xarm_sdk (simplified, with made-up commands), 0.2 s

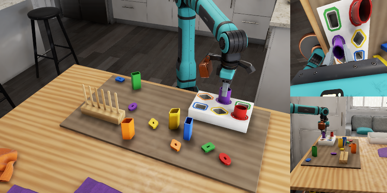R 356 347 982, 0 1 -100, 98 21 0, 29. Camera 1287 686 1652, -62 -52 -59, -62 78 -4
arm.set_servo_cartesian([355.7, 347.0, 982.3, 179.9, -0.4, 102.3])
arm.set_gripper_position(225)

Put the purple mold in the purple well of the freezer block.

arm.set_servo_cartesian([356.3, 346.8, 963.1, 179.9, -0.3, 102.3])
arm.set_gripper_position(7)
